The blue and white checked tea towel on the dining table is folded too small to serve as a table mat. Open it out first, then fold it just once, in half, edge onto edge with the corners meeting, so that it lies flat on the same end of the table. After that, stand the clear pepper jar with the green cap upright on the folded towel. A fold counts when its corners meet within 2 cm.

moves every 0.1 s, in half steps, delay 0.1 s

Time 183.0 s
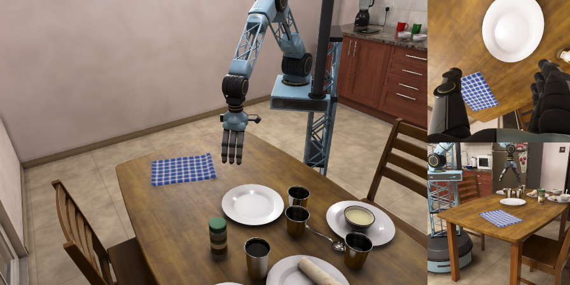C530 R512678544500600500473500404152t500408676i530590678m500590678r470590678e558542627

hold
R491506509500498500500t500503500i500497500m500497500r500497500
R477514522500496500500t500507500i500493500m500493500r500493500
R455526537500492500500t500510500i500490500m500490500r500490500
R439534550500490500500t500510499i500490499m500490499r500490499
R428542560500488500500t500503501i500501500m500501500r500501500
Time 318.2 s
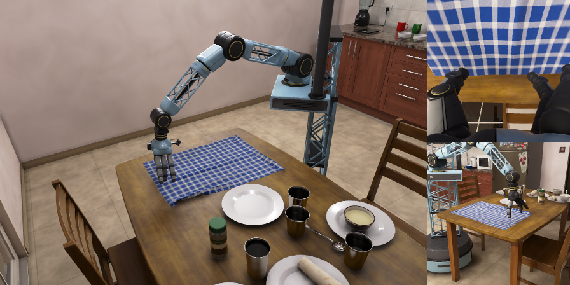C530 R424727583487599495534499406123t500425677i530624657m500571678r470624658e513585629

R606484554502538500500t500506499m500489500e566416482
R605484552502538500500t500507500m500489501e568424481
R606486554502538498500t500508500m500489500e567430486
R604486557502538498500t500509500m500489500
R606488554502538500500t500509500m500489500
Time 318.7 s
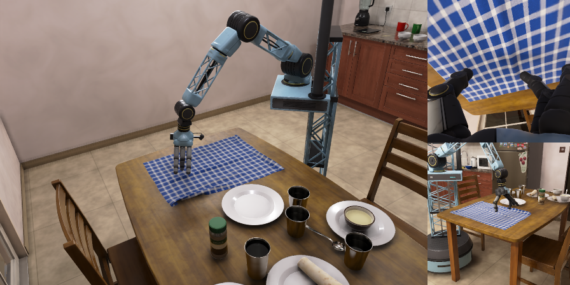C530 R450723597486599499502499400096t500434676i530624657m500554678r470624658e530566625

R604492555502538500500t500509500m500489500
R604496555502542500500t500509500m500490500
R604498555504544499500t500509500m500495500
R606502554504548499500t500509500m500496500
R604506555506548501500t500509500
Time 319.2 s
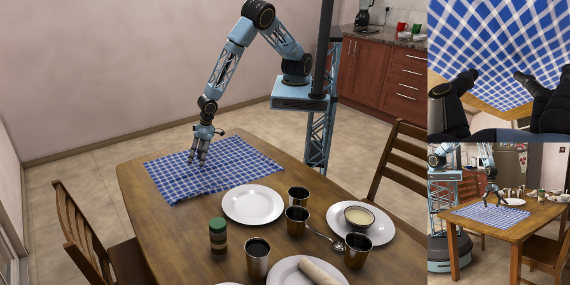C530 R477722610486599505465500406073t500446676i530624657m500542678r470624658e546554622

R602508555506548501500t500510500e571488461
R603510553506548501500t500501500m500496500e569492463
R604510555504548501500t500505499i500496504m500489498r500498501e564494468
R604512557504548501500t500502500i500501500m500501500r500501499
R604510555504548499500m500501500
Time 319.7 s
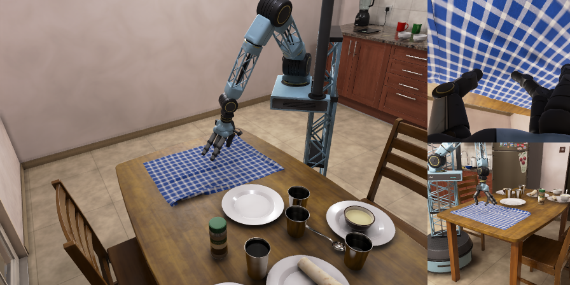C530 R503724625488598514429501430057t500454676i530623658m500535677r470621661e562551614

R602510555506546499500t500503500m500506501
R595518550504536499500r500504496
R586526545504522499500r500503497
R562532535502510500500
R538532522
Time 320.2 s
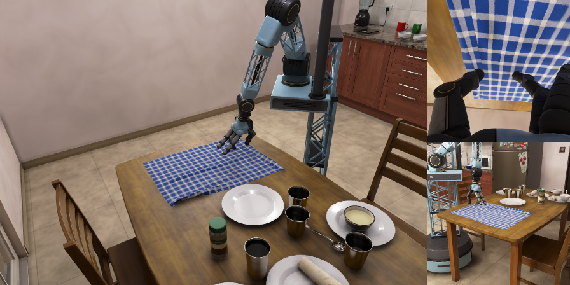C530 R525729636491598519413502451060t500457676i530623658m500540678r470622659e566551612

R518522509
hold
hold
hold
hold
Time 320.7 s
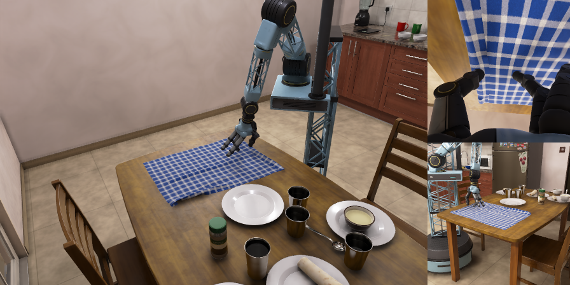C530 R528732637492598519413502451060t500457676i530623658m500540678r470622659e563552612

hold
R496510501
R492522499
R491526497
R495520497
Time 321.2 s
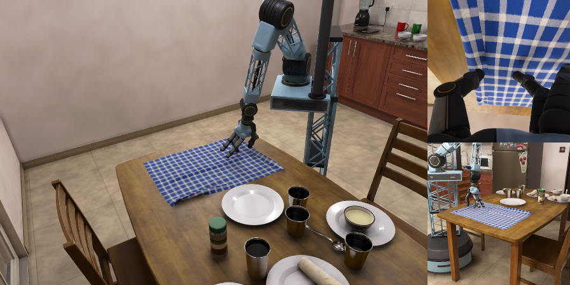C530 R526735637492598519413503451060t500457676i530623658m500540678r470622659e559555611

R498514500
R500514502
R500510500
hold
hold
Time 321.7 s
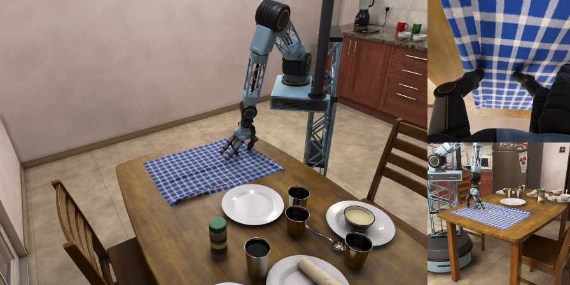C530 R526737637491598519413501451060t500457676i530623658m500540677r470622659e557557611

hold
R504504501t500496500m500506501
Rt500492500m500510501
R507504503500498500500t500487500m500515501
R507504503t500483500m500520501
R507504503t500485500m500525500
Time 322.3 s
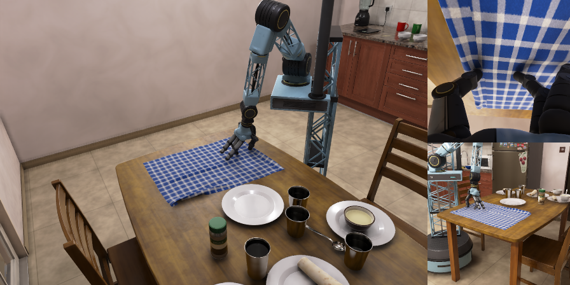C530 R527737638490598519413501451073t500449676i530623658m500545677r470622659e556556612

R505504503t500484499m500527499
R505504503t500490500m500527498
R505504503t500495500m500521498
R507502503
R507500503m500504499
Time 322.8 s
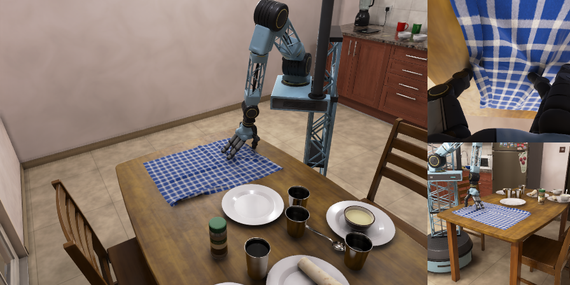C530 R528738638490598518413501451124t500432676i530623658m500579676r470622659e555557613

R507500505t500508500i500501499m500492502r500502498
R507500505t500514500i500498502m500479504r500499501
R505500503t500519500i500494505m500470504r500495504
R507502505t500516500i500491507m500471503r500492506
R509504505i500491507r500491507
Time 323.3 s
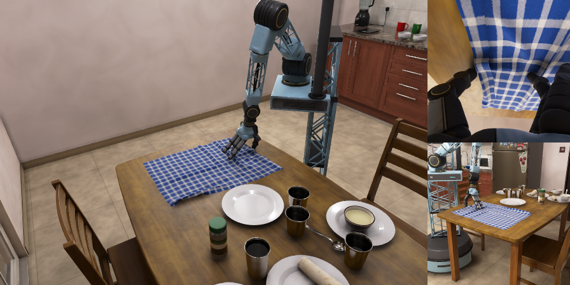C530 R529737639490598518413500451096t500447676i530618663m500566679r470618662e555556614

R509506507i500494504m500484501r500492506
R507506507i500497502m500491500r500492505
R509506507t500501500m500494500r500495503
Rt500505499m500491499r500495503
R507504505t500504500m500493499r500495503
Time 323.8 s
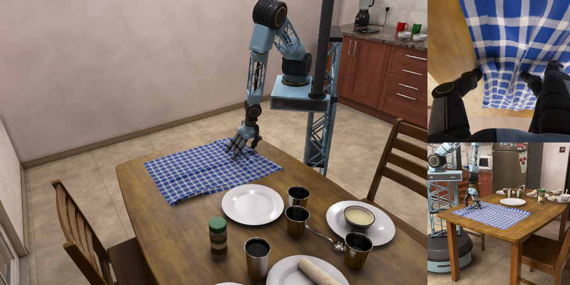C530 R531737640489598518413499451082t500453676i530606672m500558679r470607670e554555615

Rt500503500i500505496m500495499r500497501
Rt500502500i500508495m500496500r500502499
R502504502t500502500i500510493r500505496
Rt500501500i500511492r500508495
Ri500509493m500497500r500508494
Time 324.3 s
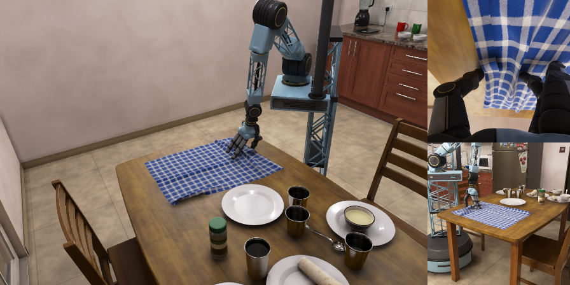C530 R531737640490598518413500451075t500457676i530611668m500556678r470607670e554555615

Ri500507494r500508494
Ri500506495r500507495
R502494502i500506495r500506496
R502478502i500507494r500505497
R500462500r500503498
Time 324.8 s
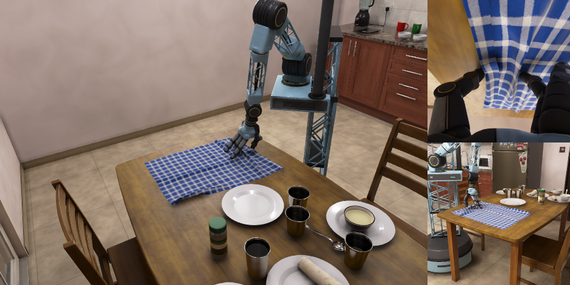C530 R532737640490598518413501451074t500457676i530617664m500554678r470618662e556554615

R500458500t500490500m500497500r500505495
R500468500t500486500i500505496m500501500
Rt500484500m500505500r500505496
R500496500t500486500i500505496m500509500
Rt500487500i500504496m500511500
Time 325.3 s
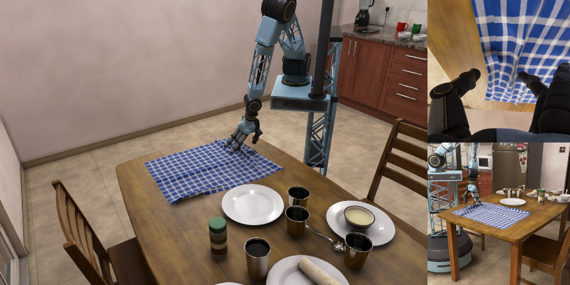C530 R532729640491598519413501451088t500444676i530621660m500555678r470621661e564549615

Rt500490500m500509500
hold
Rm500502500
hold
R498500500t500506500m500498500
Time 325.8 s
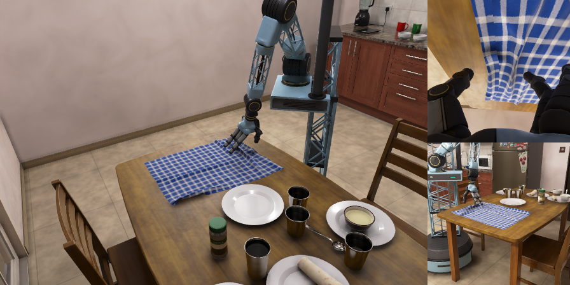C530 R531729640491598519413501451109t500433676i530624657m500565678r470623658e564549615

R487498492t500510500m500495500
R474496486t500512500m500491500
R469494481m500489500
R471494484m500489500
R482496489t500504500m500489500
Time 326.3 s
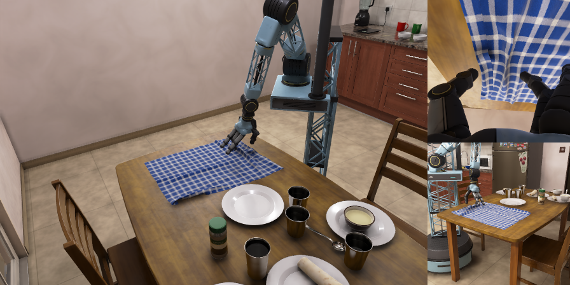C530 R526728637491598519413501451086t500444676i530624657m500554678r470623658e566550613

Rt500505500m500489500
Rt500506500m500488500
Rt500509500m500488500
Rt500510500m500490500
Rt500512500m500495500
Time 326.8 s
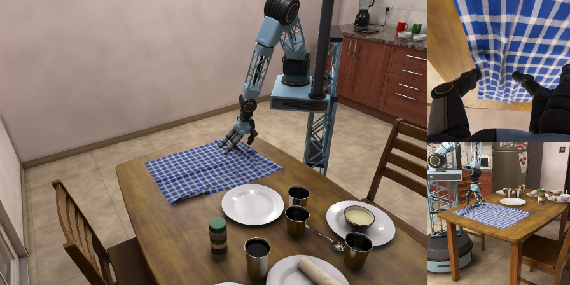C530 R525728636491598519413501451060t500453676i530624657m500537678r470623658e566550613

Rt500503500m500499500
Rt500507499i500497503m500488498r500499500
Rt500501500i500501500m500499500r500501499
Rt500504500r500502498
R500502500t500503500i500501499r500503497
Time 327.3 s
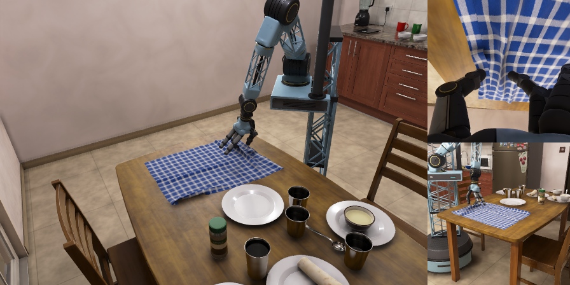C530 R525728636491598519413501451048t500461676i530625657m500532678r470621661e566550613

R502514502r500505496
R505524503
R505528503i500502498
R505526503
R503524504i500503497
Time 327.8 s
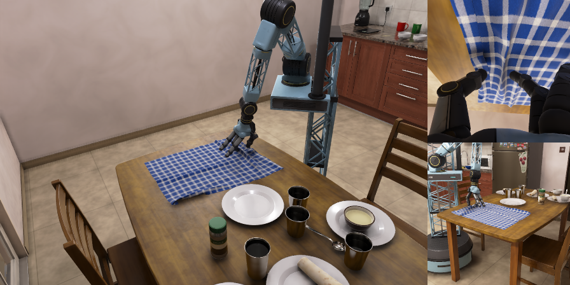C530 R526733637491598519413501451048t500463676i530623659m500534678r470623658e561554612

R500520502
R500516500
R502514500
R502510500
hold
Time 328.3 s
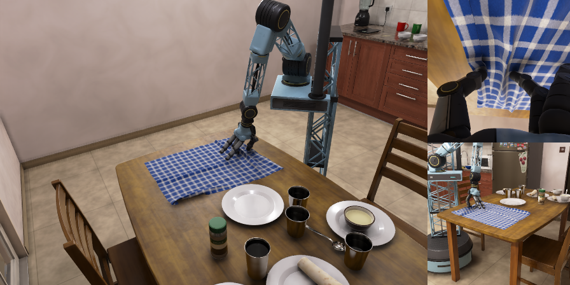C530 R526737637491598519413501451047t500463676i530622659m500533678r470623658e557557612

hold
R500502502498500502500m500501501
hold
R500502502498500502500
R500502500m500501500
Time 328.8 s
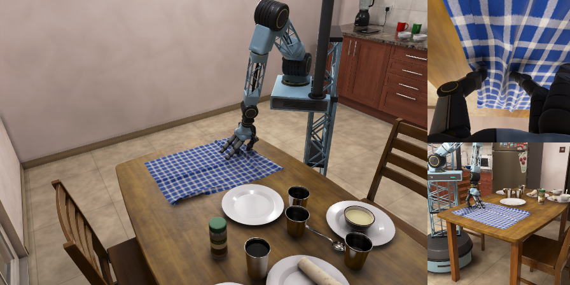C530 R526737637489598518413499451048t500463676i530622659m500534678r470623658e556556613

hold
hold
R500502500t500496501m500505500
R502502502t500492501m500509500
R505502503t500487501m500513500
R507502505t500482500m500511500
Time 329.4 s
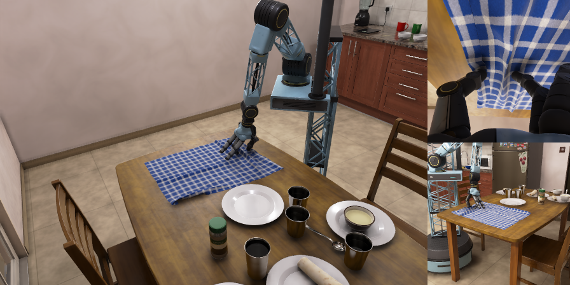C530 R526737637489598518413499451059t500460676i530622659m500542678r470623658e556556613

R507502505t500478499m500510500
R507502503t500477499m500509500
R507502503500500500500t500477498m500513500
R507502503t500479497m500517499
R505502505t500483497m500521499
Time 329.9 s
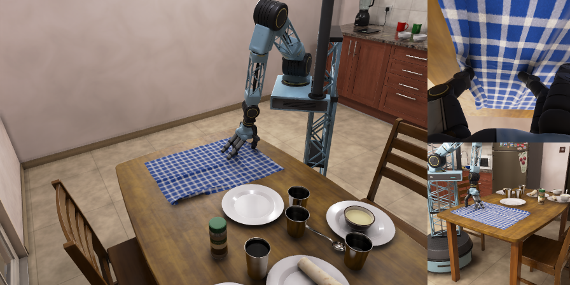C530 R528738638489598518413499451105t500429675i530622659m500557678r470623658e555556614

R505502505t500492500m500522499
R507500505502500498500t500495501m500521498
R507500503t500498502m500513499
R507500503t500495502m500505501
R505500503t500495501m500502501
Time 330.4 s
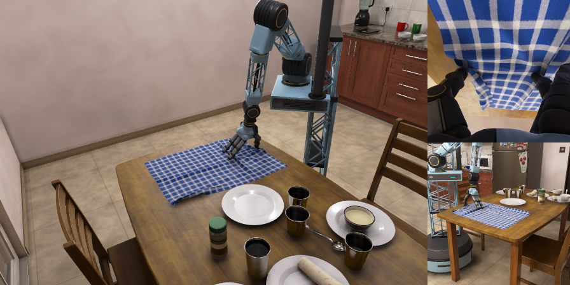C530 R529738639490598518413500451141t500419675i530622659m500583677r470623658e555556613

R505500503t500492501m500504501
R507500503t500493502m500507501
R507500505t500496502
R507500505t500496500m500503500
R505500503t500497499
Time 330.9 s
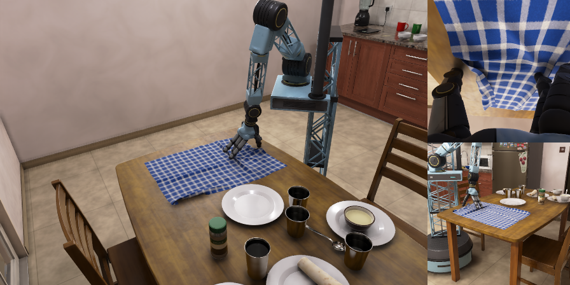C530 R531738640490598518413500451152t500410677i530622659m500591678r470623658e554556614

R505500503
R507500503
R507500505
R507500505
R507500505
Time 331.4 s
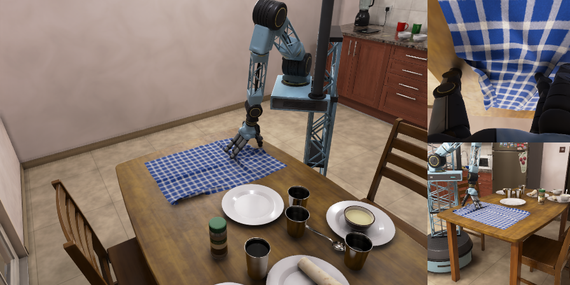C530 R532738641490598518413500451152t500407676i530622659m500591678r470623658e554556614

R507500503
R507500503
R505500503
R505498503
R505498503m500499501
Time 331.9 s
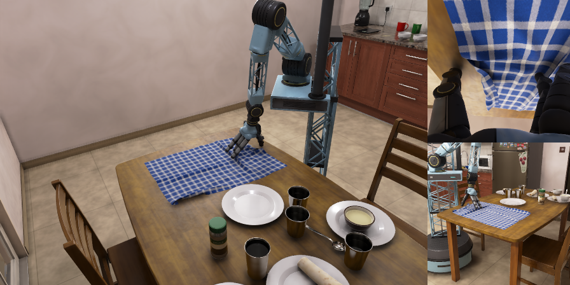C530 R534738641490598518413500451152t500407676i530622659m500591678r470623658e554555615

R507500503
R507500505m500499500
R507500505
R507500505
R507500503
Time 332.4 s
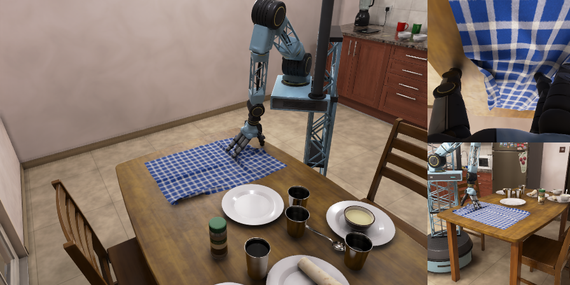C530 R535738642490598518413500451152t500407676i530622659m500590678r470623658e553555616

R507500503
R507500503
R505500505
R505500503
R505500503
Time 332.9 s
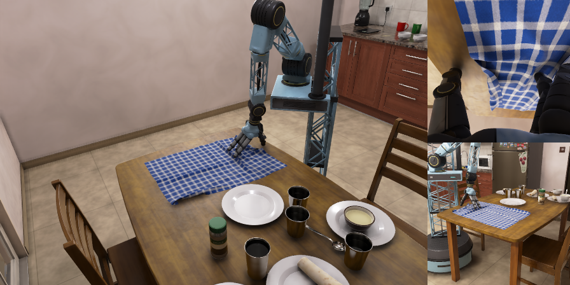C530 R537738643490598518413500451152t500407676i530622659m500590678r470623658e552555616

R507500503
R505500503
R505500503
hold
R502498502
